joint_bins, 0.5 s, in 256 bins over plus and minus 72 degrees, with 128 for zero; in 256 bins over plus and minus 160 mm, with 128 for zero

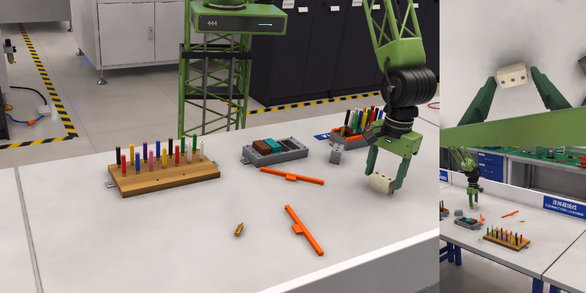R joints -15 66 78 0 36 75, 981 255 31, 0 0 -100, -86 -50 0, 69. Torso joints 816. Base. Camera 1832 -333 583, -87 17 -46, 16 98 6

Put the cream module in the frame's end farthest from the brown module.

128 128 128 128 128 127 102 128 128 128 128
